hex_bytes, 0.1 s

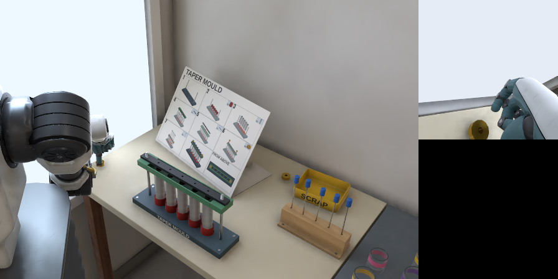R -365 922 1224, 0 100 0, -17 0 99, 26, tips 16 18 106, 16 76 108, 6 43 74, -10 41 66, -21 39 59. Base. Camera 1729, 1 56 83, 100 -1 0

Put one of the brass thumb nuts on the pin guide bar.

800800800800800800B94800800800800800800800800800800800800800800800800800800
